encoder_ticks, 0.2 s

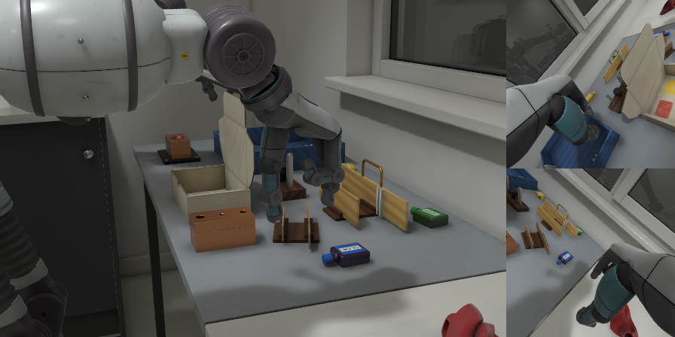R joints 17 70 -10 97 83 -53 -22, 609 -540 180, 2 1 -100, 89 46 2, 49, tips 22 8 153, 22 100 155, 8 54 93. L joints 20 32 -13 135 27 -88 11, 538 193 228, 13 7 -99, -92 38 -10, 9, tips 22 -37 154, 24 -79 155, 8 -54 93. Torso joints 551. Base. Camera 460 -1279 440, 10 96 -27, 99 -11 -3
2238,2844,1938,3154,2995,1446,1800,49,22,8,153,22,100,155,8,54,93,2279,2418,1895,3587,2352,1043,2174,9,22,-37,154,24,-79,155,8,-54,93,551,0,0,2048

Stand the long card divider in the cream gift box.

2288,2814,1914,3125,3049,1391,1665,35,22,18,153,22,89,155,8,54,93,2202,2475,1936,3625,2417,1122,2106,9,22,-37,154,23,-79,155,8,-54,93,551,0,0,2048
